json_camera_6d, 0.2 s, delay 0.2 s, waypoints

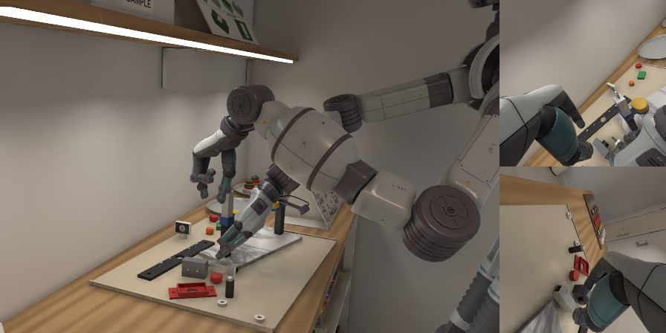R -63 210 1201, -62 71 33, -30 17 -94, 14, tips 21 33 153, 23 82 155, 9 54 93. L -89 64 1138, -6 98 18, 80 15 -57, 17, tips 22 -32 153, 23 -85 155, 8 -55 92. Base. Camera 1327, 5 -98 -19
{"right": {"position": [-0.063, 0.210, 1.201], "rotation": [0.720, 0.686, -0.106, -0.303, 0.173, -0.937], "gripper": 0.014, "thumb": [0.021, 0.033, 0.153], "index": [0.023, 0.082, 0.155], "middle": [0.009, 0.054, 0.093]}, "left": {"position": [-0.089, 0.064, 1.138], "rotation": [0.592, -0.113, 0.798, 0.804, 0.153, -0.575], "gripper": 0.017, "thumb": [0.022, -0.032, 0.153], "index": [0.023, -0.085, 0.155], "middle": [0.008, -0.055, 0.092]}, "base": [0.000, 0.000, 0.000]}

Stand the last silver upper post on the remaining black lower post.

{"right": {"position": [-0.067, 0.211, 1.200], "rotation": [0.717, 0.689, -0.104, -0.296, 0.165, -0.941], "gripper": 0.015, "thumb": [0.021, 0.033, 0.153], "index": [0.022, 0.083, 0.155], "middle": [0.009, 0.054, 0.094]}, "left": {"position": [-0.089, 0.063, 1.138], "rotation": [0.592, -0.114, 0.798, 0.804, 0.154, -0.575], "gripper": 0.018, "thumb": [0.021, -0.031, 0.153], "index": [0.022, -0.085, 0.155], "middle": [0.008, -0.055, 0.093]}, "base": [0.000, 0.000, 0.000]}
